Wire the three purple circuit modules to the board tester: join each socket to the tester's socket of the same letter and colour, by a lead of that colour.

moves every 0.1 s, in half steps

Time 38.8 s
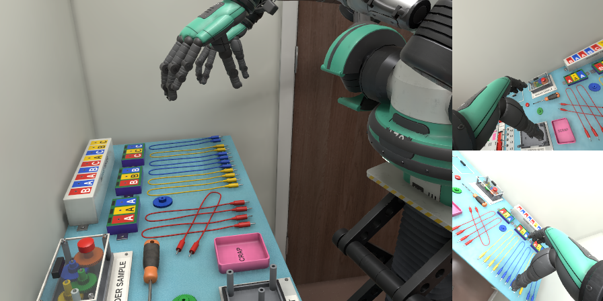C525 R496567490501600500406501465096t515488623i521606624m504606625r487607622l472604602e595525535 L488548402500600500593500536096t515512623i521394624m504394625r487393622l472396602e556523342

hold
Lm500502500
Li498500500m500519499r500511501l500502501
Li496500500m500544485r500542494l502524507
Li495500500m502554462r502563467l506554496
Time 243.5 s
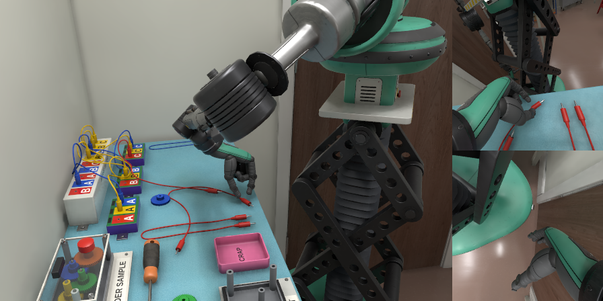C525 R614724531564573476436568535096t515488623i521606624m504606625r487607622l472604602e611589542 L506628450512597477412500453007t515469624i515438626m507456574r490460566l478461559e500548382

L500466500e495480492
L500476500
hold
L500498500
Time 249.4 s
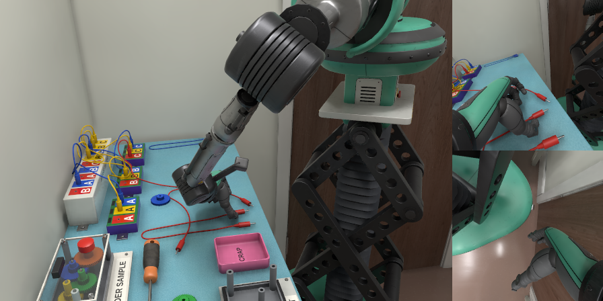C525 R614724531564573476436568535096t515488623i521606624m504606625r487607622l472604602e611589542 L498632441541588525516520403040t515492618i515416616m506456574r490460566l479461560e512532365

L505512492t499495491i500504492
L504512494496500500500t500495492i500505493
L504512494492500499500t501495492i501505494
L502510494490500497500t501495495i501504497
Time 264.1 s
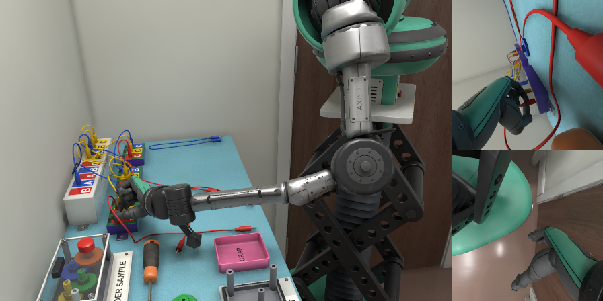C525 R614724531564573476436568535096t515488623i521606624m504606625r487607622l472604602e611589542 L432625426409541504497504400000t514463605i518443608m507455563r490457556l478458551e553582391

L500516498
L500508500
L500502500
L500496500
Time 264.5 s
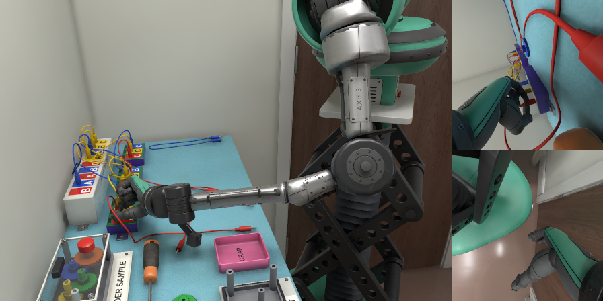C525 R614724531564573476436568535096t515488623i521606624m504606625r487607622l472604602e611589542 L432625426409542504497503400000t514463605i518443609m507455563r490457556l478458551e553582390

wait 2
L500498500t504482488i504519486m500500499r499499499l500500499
Lt503486491i503516489m500499498r499499498
Lt503490495i502512493l500499499
Li502511493
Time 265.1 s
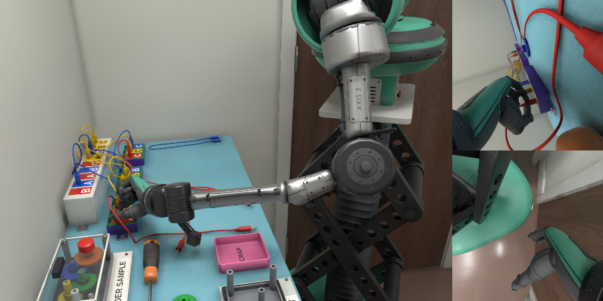C525 R614724531564573476436568535096t515488623i521606624m504606625r487607622l472604602e611589542 L432625426409542504497503400000t516463606i519443609m507454561r489457555l478458550e554582390

Lm500501501r500500501l501500500
Le503508516
Lt502488493i501513492l501501501e506516530
Lt501493497i500508496e506516530
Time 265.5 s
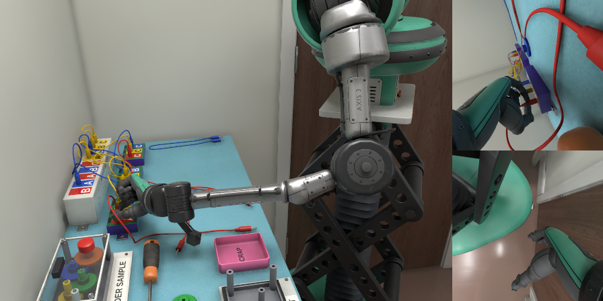C525 R614724530564573476436568535096t515488623i521606624m504606625r487607622l472604602e611589542 L432624426409542504497503400000t517463606i520443609m507455562r490457556l478458550e554583393

Lt500499500i500501500m500499499r500500499l500499500
Lt500501500i500499500
Lt500502500i500498500
Lt501502500i500498500
Lt500503500i500498500
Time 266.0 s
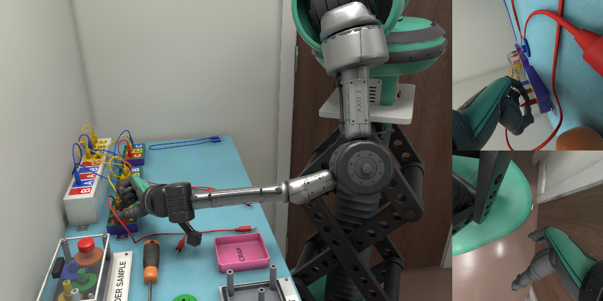C525 R614724531564573476436568535096t515488623i521606624m504606625r487607622l472604602e611589542 L432625426409542504497503400003t516465606i520440609m507454561r490457555l478457550e555584395

Lt501505501i499494499m500501505r500502503l501502502
Lt501503500i499496499r500502506l501503505
Li498497499m500502508r500501504l501503506
Lm500501508r500501506l500501503
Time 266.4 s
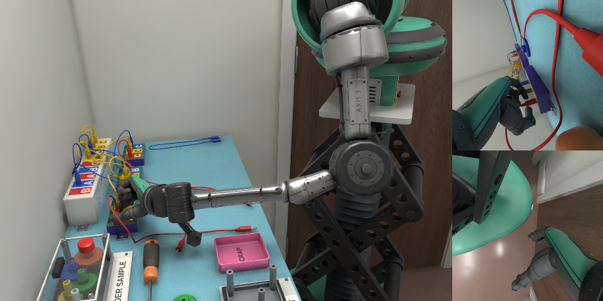C525 R614724531564573476436568535096t515488623i521606624m504606625r487607622l472604602e611589542 L432625426409542504497503400008t517469606i519436608m507456567r490459560l478460555e555584395

L506494500r500501505l500500502
L518486499498500500500i499500500r500501505l500500502
L528476496494506496500m499500502r500500502
L532464494487514489500i500501500r500500501l501500502
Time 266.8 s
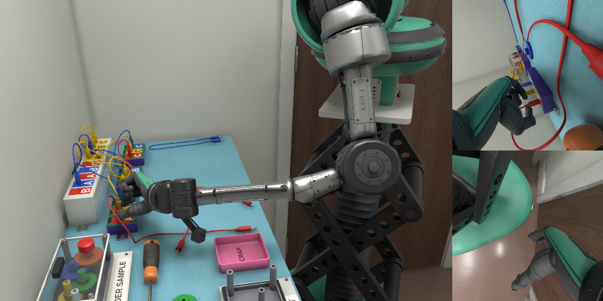C525 R614724531564573476436568535096t515488623i521606624m504606625r487607622l472604602e611589542 L435622426410543505496501400008t517469606i518436608m506456573r490460565l478460558e558583392

L530458494479520483500m500500501
L526458494471526478500
L523458491468530476500l500501501
L523456489466532476500
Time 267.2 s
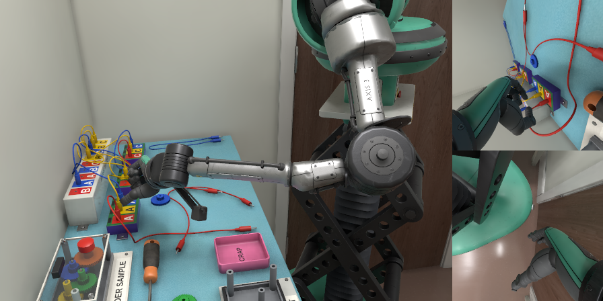C525 R614724530564573476436568535096t515488623i521606624m504606625r487607622l472604602e611589542 L442614424419557510477484404008t517469606i518436608m506457574r490460566l479461559e554572377

L527456488466534474500l500500501
L529458486466534472500
L531464482466534472500
L535470480464534474500
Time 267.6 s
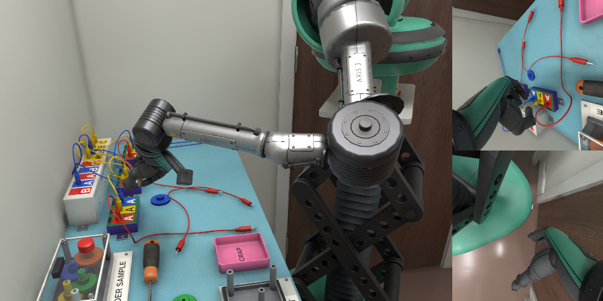C525 R614724530564573476436568535096t515488623i521606624m504606625r487607622l472604602e611589542 L448607422432572512454470417008t517469606i518436608m506456574r490460566l478461560e543559366

L538480476464534474500
L540490477466534472500
L538504476466534472500
L535514478464534472500
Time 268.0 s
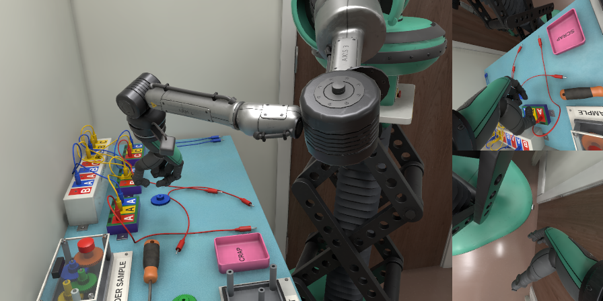C525 R614724531564573476436568535096t515488623i521606624m504606625r487607622l472604602e611589542 L458604416451587504427462444008t517469606i518436608m506456574r490460566l478461560e532548361

L531520482468532474500
L525522488473526478500
L518522493479520483500
L514522495481518485500e443442512
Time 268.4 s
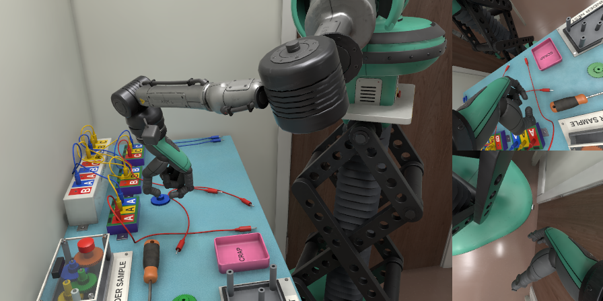C525 R614724531564573476436568535096t515488623i521606624m504606625r487607622l472604602e611589542 L463609413465594494412465467008t517469606i518436608m506456574r490460566l478461560e520536362

L513524489479520485500e461490517
L513528487477522482500e480548525
L516536495475524480500e486582535
L514542497469528478500e481586549
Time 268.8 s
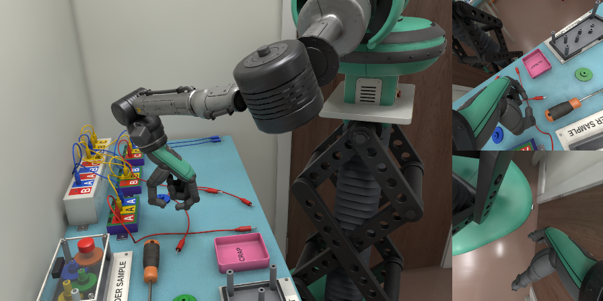C525 R614724531564573476436568535096t515488623i521606624m504606625r487607622l472604602e611589542 L467615410475595482405473487008t517469606i518436608m506456574r490460566l478461560e514541367

L512548499468532476500e472576558
L508548503468532476500e464556560
L506546504467530478500e462540558
L504540504473524482500e467526550
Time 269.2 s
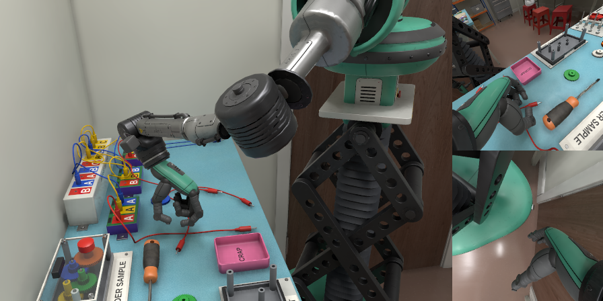C525 R614724531564573476436568535096t515488623i521606624m504606625r487607622l472604602e611589542 L469625409486592465401490513008t517469606i518436608m506456574r490460566l478461560e507554379

L504532502479518487500e473516540
L502526500487512491500e482512529
L500522500492508493500e489508519
L500514500
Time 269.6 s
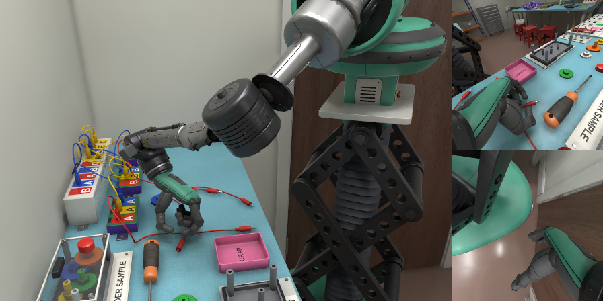C525 R614724531564573476436568535096t515488623i521606624m504606625r487607622l472604602e611589542 L469630409489589456403499523008t517469606i518436608m506456574r490460566l478461560e503557386

hold
hold
hold
hold
L506508500
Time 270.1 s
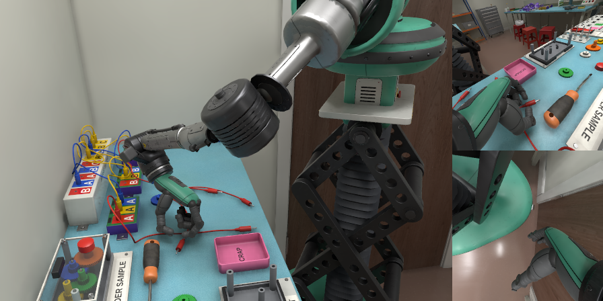C525 R614724531564573476436568535096t515488623i521606624m504606625r487607622l472604602e611589542 L469631409489589456403500524008t517469606i518436608m506456574r490460566l478461560e502557386

L510516499e500498500
L512522499e498496500
L510522497e498498502
L508520499
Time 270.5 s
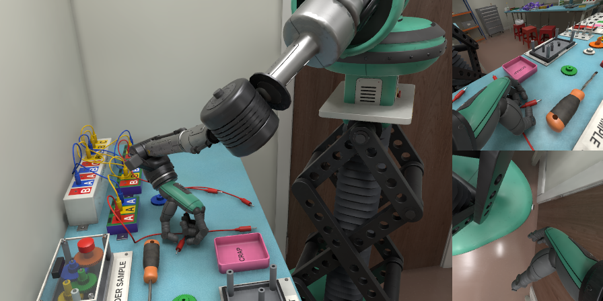C525 R614724530564573476436568535096t515488623i521606624m504606625r487607622l472604602e611589542 L471636408489589455403500524008t517469606i518436608m506456574r490460566l478461560e502557386

L502514500
L500508500
L500504500
Lt500501501
hold
